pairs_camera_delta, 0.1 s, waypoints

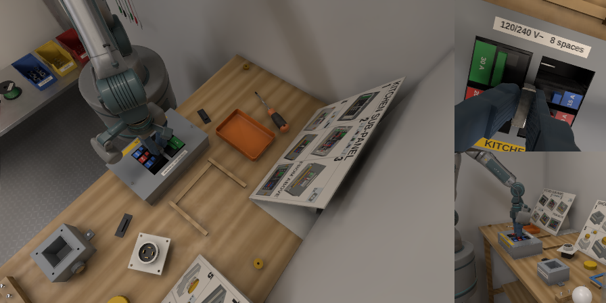R -211 -8 708, 0 46 89, -63 69 -35, 13. Base. Camera 713, -1 -45 -89

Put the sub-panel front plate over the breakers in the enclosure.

position x=+0 y=+3 z=+5 rotation rx=-0.1 ry=-0.2 rz=-0.5 grip=-13 | base forward=+1 left=+0 turn_left=+0.0
